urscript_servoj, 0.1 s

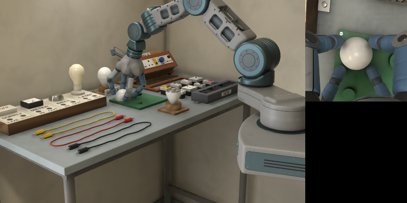R joints 51 -33 43 79 -2 40 132, 689 -289 888, 30 -7 -95, -82 -53 -22, 63, tips 0 -41 158, 41 0 157, 0 41 158, -41 0 157. Torso joints 580. Camera -6 1264 1368, 33 -90 -29, -94 -35 -1
servoj([0.8926, -0.5772, 0.7556, 1.3729, -0.0397, 0.6988, 2.3016])
rq_move(155)
set_thumb([0.000, -0.041, 0.158])
set_index([0.041, 0.000, 0.157])
set_middle([0.000, 0.041, 0.158])
set_ring([-0.041, 0.000, 0.157])
set_torso([0.580])

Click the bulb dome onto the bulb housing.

rq_move(172)
set_thumb([0.000, -0.036, 0.158])
set_index([0.036, 0.000, 0.157])
set_middle([0.000, 0.035, 0.158])
set_ring([-0.036, 0.000, 0.157])
